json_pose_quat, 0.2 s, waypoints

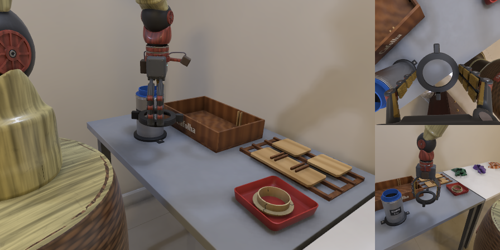R 497 115 146, 1 0 -100, -80 -60 -1, 113. Camera -107 -434 448, 75 54 -38, 60 -80 4
{"arm": {"position": [0.497, 0.115, 0.146], "rotation": [0.002, -0.894, 0.448, -0.005], "gripper": 0.113}}

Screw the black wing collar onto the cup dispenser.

{"arm": {"position": [0.504, 0.122, 0.202], "rotation": [0.000, -0.955, 0.295, -0.001], "gripper": 0.103}}
